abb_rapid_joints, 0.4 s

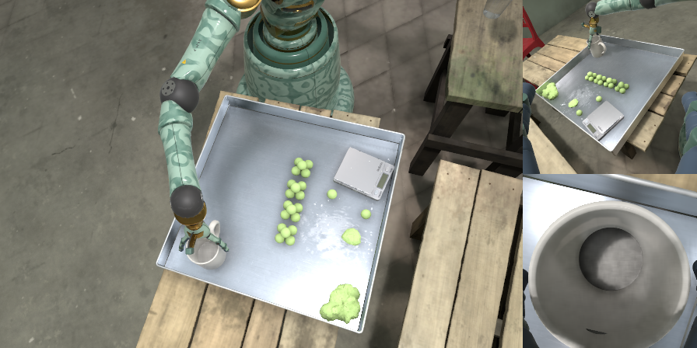R joints 74 62 -46 55 64 -70 106, 527 -511 85, 32 -18 -93, -48 -88 1, 83, tips 0 -54 94, 0 53 95. L joints 77 42 2 99 126 -100 46, 406 181 411, -1 -96 -28, -94 10 -33, 83, tips 0 50 96, 0 -49 97. Torso joints 61. Camera 801 -388 982, -39 8 -92, 45 89 -11
T_ROB_R: MoveAbsJ [74.0,61.5,-45.9,54.5,63.6,-69.8,106.4], vmax, fine, tool0;
T_ROB_R: g_MoveTo 83.2;
T_ROB_R: Set_thumb [0.0,-53.8,93.7];
T_ROB_R: Set_index [0.0,53.4,94.5];
T_ROB_L: MoveAbsJ [77.2,42.1,1.9,99.4,125.7,-100.4,45.9], vmax, fine, tool0;
T_ROB_L: g_MoveTo 83.2;
T_ROB_L: Set_thumb [0.0,49.7,96.4];
T_ROB_L: Set_index [0.0,-49.4,96.7];
Set_torso [61.2];

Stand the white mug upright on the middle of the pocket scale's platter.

T_ROB_R: MoveAbsJ [74.0,61.6,-45.9,54.6,63.6,-69.8,106.4], vmax, fine, tool0;
T_ROB_R: g_MoveTo 78.1;
T_ROB_R: Set_thumb [0.0,-43.6,96.3];
T_ROB_R: Set_index [0.0,44.1,96.5];
